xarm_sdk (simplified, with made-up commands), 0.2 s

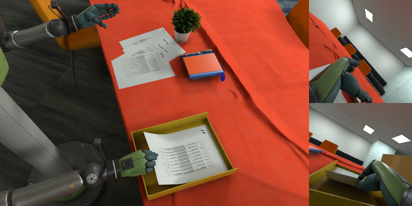R 623 -167 840, 67 33 -67, 70 5 72, 0, tips 15 39 126, 17 51 125, 6 45 63, -10 43 56, -22 42 51. L 444 335 1078, 95 -32 2, -32 -94 -13, 96, tips 15 12 123, 21 -106 124, 4 -106 125, -13 -107 122, -28 -104 102. Camera 627 -459 1583, 0 58 -82, 100 0 0
right.set_servo_cartesian([622.6, -166.7, 840.1, 133.0, -11.6, 105.9])
right.set_gripper_position(0)
right.move_thumb(15.4, 39.0, 125.8)
right.move_index(17.0, 51.2, 125.5)
right.move_middle(6.0, 44.7, 62.8)
right.move_ring(-10.5, 42.9, 55.8)
right.move_little(-22.1, 41.8, 50.9)
left.set_servo_cartesian([444.3, 335.4, 1077.6, -83.2, -82.4, -115.4])
left.set_gripper_position(850)
left.move_thumb(15.0, 11.9, 123.1)
left.move_index(21.1, -105.6, 124.2)
left.move_middle(4.0, -106.2, 125.3)
left.move_ring(-12.6, -106.9, 121.5)
left.move_little(-28.1, -104.4, 102.2)

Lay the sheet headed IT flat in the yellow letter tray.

right.set_servo_cartesian([622.4, -166.5, 838.2, 133.0, -11.5, 105.9])
right.move_thumb(16.3, 52.2, 120.7)
right.move_index(18.7, 40.2, 121.8)
right.move_middle(6.0, 44.7, 62.7)
right.move_ring(-10.7, 43.2, 55.6)
right.move_little(-21.7, 41.8, 50.8)
left.set_servo_cartesian([444.4, 335.4, 1077.5, -83.3, -82.4, -115.3])
